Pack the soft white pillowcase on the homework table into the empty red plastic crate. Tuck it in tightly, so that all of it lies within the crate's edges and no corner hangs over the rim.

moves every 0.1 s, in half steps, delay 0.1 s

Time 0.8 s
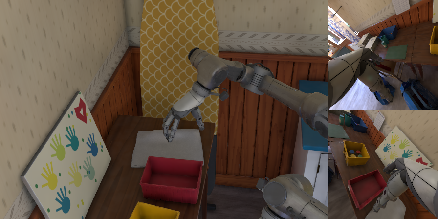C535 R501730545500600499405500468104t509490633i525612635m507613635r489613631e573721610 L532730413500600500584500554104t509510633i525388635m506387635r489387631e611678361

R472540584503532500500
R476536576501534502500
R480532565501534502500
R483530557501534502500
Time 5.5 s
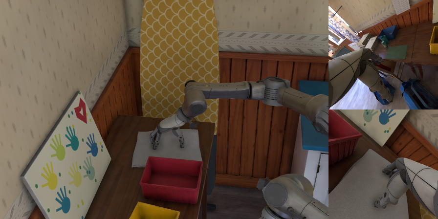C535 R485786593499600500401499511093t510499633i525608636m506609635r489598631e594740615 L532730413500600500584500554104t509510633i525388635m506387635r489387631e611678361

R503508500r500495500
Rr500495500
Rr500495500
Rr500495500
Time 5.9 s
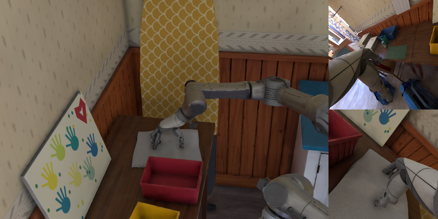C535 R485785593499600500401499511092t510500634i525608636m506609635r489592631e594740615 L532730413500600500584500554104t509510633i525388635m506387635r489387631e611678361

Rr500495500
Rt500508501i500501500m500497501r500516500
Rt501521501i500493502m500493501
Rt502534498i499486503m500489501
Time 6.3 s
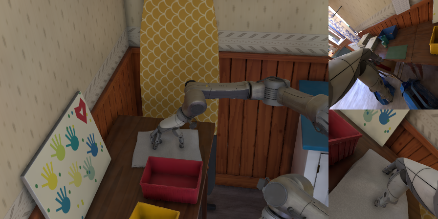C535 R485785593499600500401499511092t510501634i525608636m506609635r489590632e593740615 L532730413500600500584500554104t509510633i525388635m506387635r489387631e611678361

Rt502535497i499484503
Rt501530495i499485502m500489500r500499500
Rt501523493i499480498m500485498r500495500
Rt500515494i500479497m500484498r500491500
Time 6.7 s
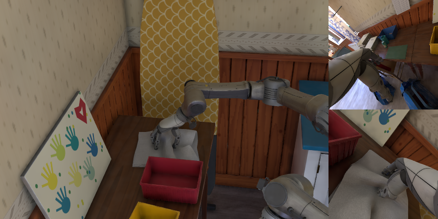C535 R484785592499600500401499511052t516533632i524600638m506601636r489605631e593740615 L532730413500600500584500554104t509510633i525388635m506387635r489387631e611678361

Rt499512496i500478496m500486498r500490500
Rt499509497i500481496m500490499r500489500
Rt499511497i499481496m500489499r500489500
Rt499511497i499484497m500490499r500489500
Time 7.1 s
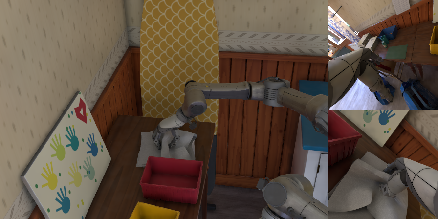C535 R484786592498600499401498511020t519547628i524583635m506582633r489593631e594741615 L532730413500600500584500554104t509510633i525388635m506387635r489387631e611678361

Rt499510497i499485498m500491500r500489500
Rt499510497i500486498r500490500
Rt500511496i500487498m500492499r500492500
Rt500512495i499487497m500492498r500494500
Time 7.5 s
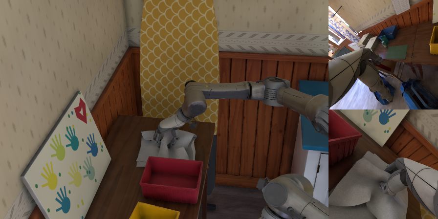C535 R485786593498600499401499511009t519550628i524575634m506575634r489579631e594741615 L532730413500600500584500554104t509510633i525388635m506387635r489387631e611678361

Rt500513495i499487497m500492498r500495500
Rt500513494i499486496m500492498
Rt500514494m500492498r500497500
Rt500514493i499487496m500493498r500497500
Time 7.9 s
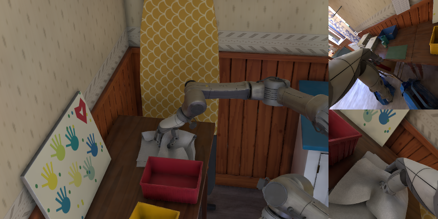C535 R485786593499600499401499511004t519551629i524572634m506571634r489574632e593740615 L532730413500600500584500554104t509510633i525388635m506387635r489387631e611678361

Rt500514493i499488497
Rt500515493i499487497m500493498r500497500
Rt500515493
Rt501515493r500497499
Rt501516493i499487496m500492498
Rt501516493r500497499
Rt501516492
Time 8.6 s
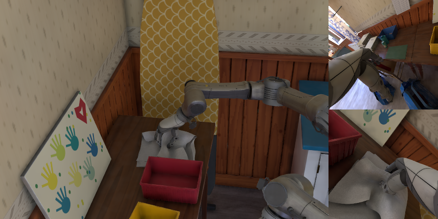C535 R485785593499600499401499511003t519552629i524571634m506570635r489571631e593740615 L532730413500600500584500554104t509510633i525388635m506387635r489387631e611678361

Rt501516492i499486496
Rt501516492m500491497
Rt501516492
Rt501517492r500497500
Rt501517492
Rt501517492
Rt501517492
Rt501517492
Rt501517492
Rt501517491i499485496
Rt501517491
Rt501517491
Rt501518491
Rt501518491m500490497
Rt501518491
Rt501518491r500497499
Rt501518491
Rt501518491i499485495
R504508499t501518491
R504494499t501518491
R505472496t501518491
R503436492t501518491
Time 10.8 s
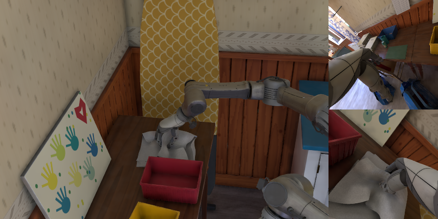C535 R485785593499600499401499511002t519552630i524570635m506569635r489568632e593740615 L532730413500600500584500554104t509510633i525388635m506387635r489387631e611678361

R504404489500502500500t501518491e485456507
R504390486t501518491e481454506
R504388489502502499500t501518491r500499500e477450504
R502390487t501518491
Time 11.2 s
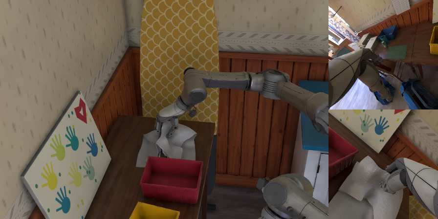C535 R485768591499600499401499512001t519552630i524570635m506568635r489567631e591731616 L532730413500600500584500554104t509510633i525388635m506387635r489387631e611678361

R503388485t501518491i499485495
R504388480500502500500t501518491
R505390478t501518491r500498500
R505392469t501518490m500491496
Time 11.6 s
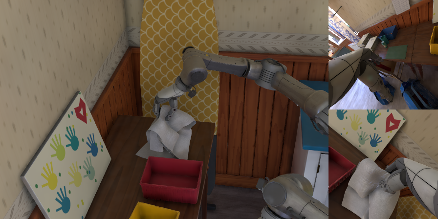C535 R485744588500600500401500513001t519552630i524570635m506568635r489567631e587720617 L532730413500600500584500554104t509510633i525388635m506387635r489387631e611678361

R504396465500502500500t501518490
R506398458t501518491
R508400454500502500500t501518491
R508402445500504500500t501518491
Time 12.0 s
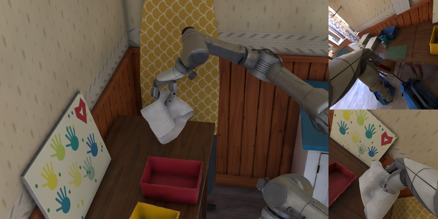C535 R486722580500600500401500514001t519552630i524570635m507568635r489566632e580708615 L532730413500600500584500554104t509510633i525388635m506387635r489387631e611678361

R507406438t501519491
R508416430502502499500t501519491
R509424421500504500500t501519491i499484495
R509434413t501519490
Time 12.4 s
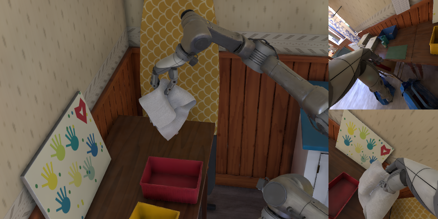C535 R487703567500600500401500516001t519552630i524571635m507568635r489566632e572694609 L532730413500600500584500554104t509510633i525388635m506387635r489387631e611678361

R511446406500502500500t501519490
R510458401500504500500t501519490m500490496
R510470404t501519490
R510480426500502500500t501519490
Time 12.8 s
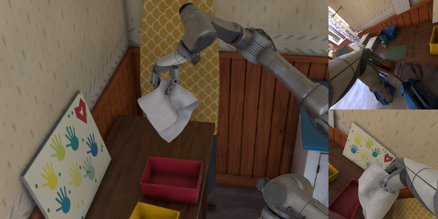C535 R488691547500600500402500519001t519552630i524571635m507568635r489566632e566678600 L532730413500600500584500554104t509510633i525388635m506387635r489387631e611678361

R508488454t501519490
R506494479t501519490
Rt501519490
R503496500498500501500t501519490
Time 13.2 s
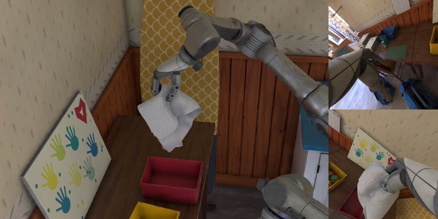C535 R489688536500600501402500520001t519552630i524571635m507568635r489566632e564671594 L532730413500600500584500554104t509510633i525388635m506387635r489387631e611678361

Rt501519490
Rt501519490
Rt501519490
Rt501519490
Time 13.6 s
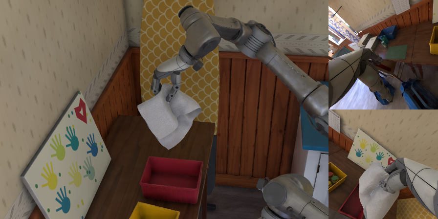C535 R489688536500600500402500520001t519552630i524571635m507568635r489566632e564671594 L532730413500600500584500554104t509510633i525388635m506387635r489387631e611678361

Rt501519490
Rt501519490
Rt501519490
Rt501519490
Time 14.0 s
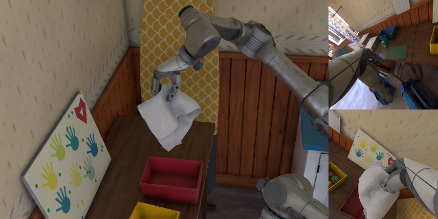C535 R489688536500600500402500520001t519552630i524571635m507568635r489566632e564671594 L532730413500600500584500554104t509510633i525388635m506387635r489387631e611678361

Rt501519490
Rt501519490
Rt501519490
Rt501519490
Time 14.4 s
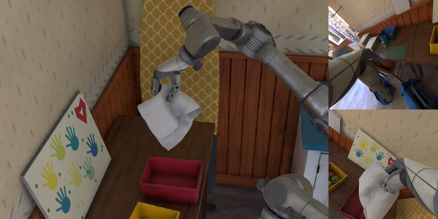C535 R489688536500600500402500520001t519552630i524571635m507568635r489566632e564671594 L532730413500600500584500554104t509510633i525388635m506387635r489387631e611678361

Rt501519490
Rt501519490
Rt501519490
Rt501519490
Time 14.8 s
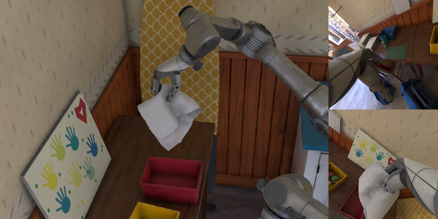C535 R489688536500600500402500520001t519552630i524571635m507568635r489566632e564671594 L532730413500600500584500554104t509510633i525388635m506387635r489387631e611678361

Rt501519490
Rt501519490
Rt501519490
Rt501519490
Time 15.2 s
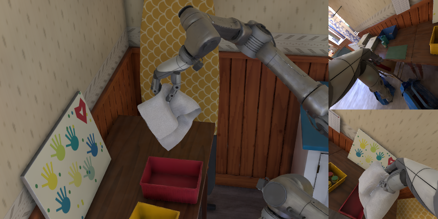C535 R489688536500600500402500520001t519552630i524571635m507568635r489566632e564671594 L532730413500600500584500554104t509510633i525388635m506387635r489387631e611678361

Rt501519490
Rt501519490
Rt501519490
Rt501519490
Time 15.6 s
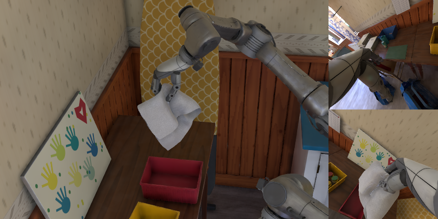C535 R489688536500600500402500520001t519552630i524571635m507568635r489566632e564671594 L532730413500600500584500554104t509510633i525388635m506387635r489387631e611678361

Rt501519490
Rt501519490
Rt501519490
Rt501519490
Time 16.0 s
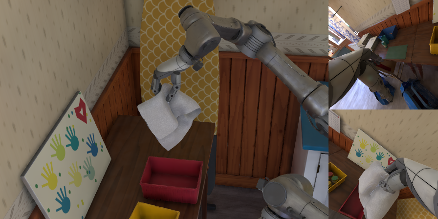C535 R489688536500600500402500520001t519552630i524571635m507568635r489566632e564671594 L532730413500600500584500554104t509510633i525388635m506387635r489387631e611678361

Rt501519490
Rt501519490
Rt501519490
Rt501519490
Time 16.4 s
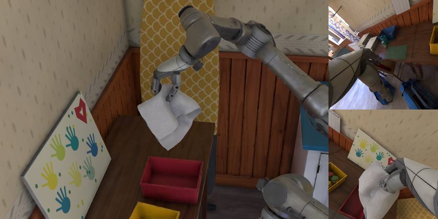C535 R489688536500600500402500520001t519552630i524571635m507568635r489566632e564671594 L532730413500600500584500554104t509510633i525388635m506387635r489387631e611678361

Rt501519490
Rt501519490
Rt501519490
Rt501519490
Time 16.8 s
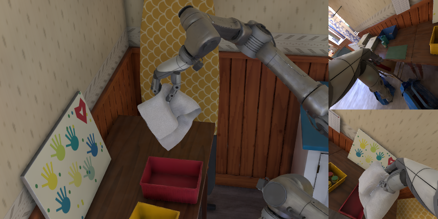C535 R489688536500600500402500520001t519552630i524571635m507568635r489566632e564671594 L532730413500600500584500554104t509510633i525388635m506387635r489387631e611678361

Rt501519490
Rt501519490
Rt501519490
Rt501519490
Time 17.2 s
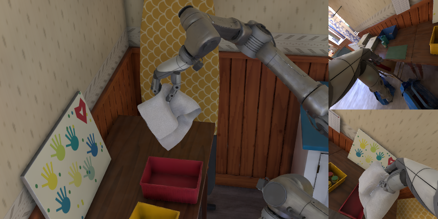C535 R489688536500600500402500520001t519552630i524571635m507568635r489566632e564671594 L532730413500600500584500554104t509510633i525388635m506387635r489387631e611678361

Rt501519490
Rt501519490
Rt501519490
R503498497t501519490
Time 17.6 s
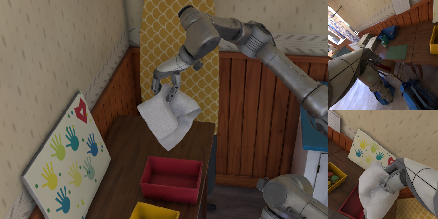C535 R489688536500600500402500520001t519552630i524571635m507568635r489566632e564671594 L532730413500600500584500554104t509510633i525388635m506387635r489387631e611678361

R501498486t501519490
R499498472t501519490
R494500447t501519490
R490502424t501519490
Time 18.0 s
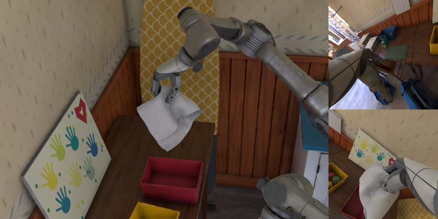C535 R488689533500600500402500520001t519552630i524571635m507568635r489566632e563669593 L532730413500600500584500554104t509510633i525388635m506387635r489387631e611678361

R488510415t501519490
R489522420t501519490e476466444
R494546450t501519490e480492470
R500570487t501519490
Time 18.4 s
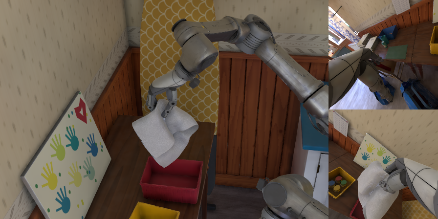C535 R485691516500600501402500521001t519552630i524571635m507568635r489566632e559660581 L532730413500600500584500554104t509510633i525388635m506387635r489387631e611678361

R505576525t501519490
R511570549t501519490
R514564559t501519490
R514564559t501519490
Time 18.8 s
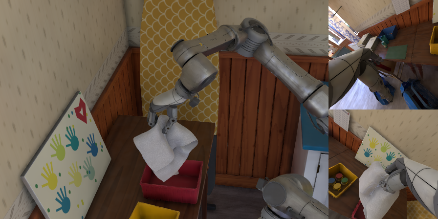C535 R485707519500600500402500520001t519552630i524571635m507568635r489566632e559666587 L532730413500600500584500554104t509510633i525388635m506387635r489387631e611678361

R513564558t501519490
R513566558t501519490
R514566556t501519490
R514568556t501519490
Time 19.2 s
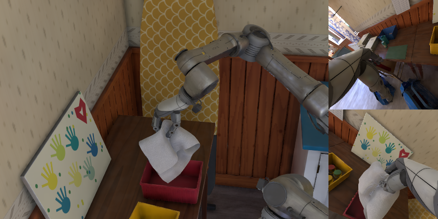C535 R488722532499600500402500520001t519552630i524571635m507568635r489566632e564677598 L532730413500600500584500554104t509510633i525388635m506387635r489387631e611678361

R512570548t501519490
R510576536t501519490e521524521
R506580516t501519490e508504506
R502584496t501519490 L503498497
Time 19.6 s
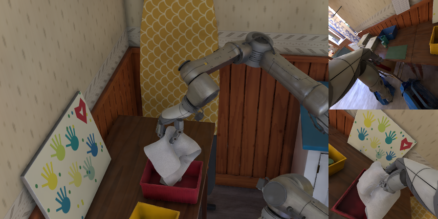C535 R490738542500600500402500520001t519552630i524571635m507568635r489566632e570687606 L532730413500600500584500554104t509510633i525388635m506387635r489387631e611678361

R497580484t501519490
R494574481t501519490
R494566481t501519490
R494562484t501519490
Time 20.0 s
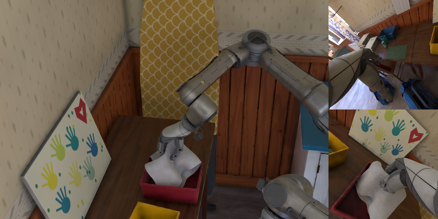C535 R489756540500600500402500520001t519552630i524571635m507568635r489566632e566683602 L532730413500600500584500554104t509510633i525388635m506387635r489387631e611678361

R497558490t501519490
R499552493t501519490e466460448
R500550497t501519490
R500548500t501519490
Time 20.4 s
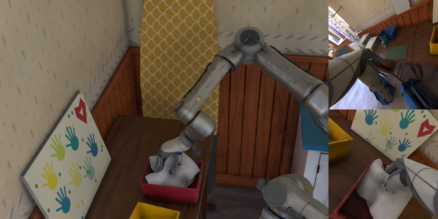C535 R488770538500600500402500520001t519553630i524571635m507568635r489566632e559675593 L532730413500600500584500554104t509510633i525388635m506387635r489387631e611678361

R503548500t501519490e466474442
R504540499t501519490e469478445
R504524499t501519490i499483494
Rt501519490
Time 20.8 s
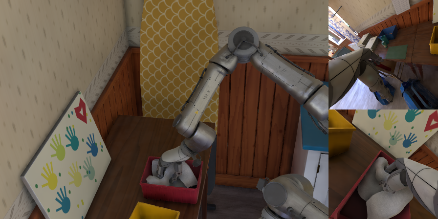C535 R487780537500600500402500520001t519553630i524571635m507568635r489565631e553670582 L532730413500600500584500554104t509510633i525388635m506387635r489387631e611678361

Rt501519490
Rt501519490
Rt501519490
Rt501519490
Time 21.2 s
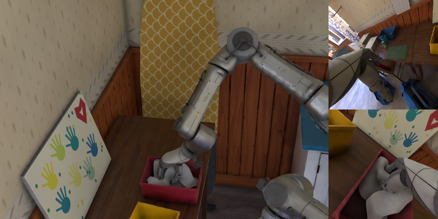C535 R487780537499600500402499520001t519553630i524571635m507568635r489565631e552670581 L532730413500600500584500554104t509510633i525388635m506387635r489387631e611678361

Rt501519490
R503502503t501516492i499485495m499492497r499501500
R501494504t498499499i500494498m500500499r499507501
R500490503t495477503i500506500m500509500r500510500
R500488503t495468503i501511500m500513500r500510500
R498486501t494467503i501513501m500513501r500512499
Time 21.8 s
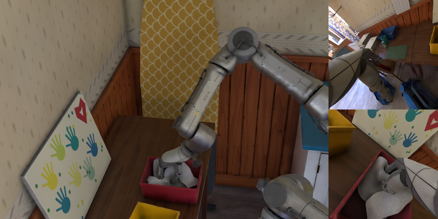C535 R487780538500600500402500520006t518548631i524571635m506570635r489570632e553670582 L532730413500600500584500554104t509510633i525388635m506387635r489387631e611678361

R498482501t496475500i501510500m500506500r500510500
R500472500t497484500i500503500m500502500r500506500
R503452500i500499500
R503430500t499498500i499500500r500499500
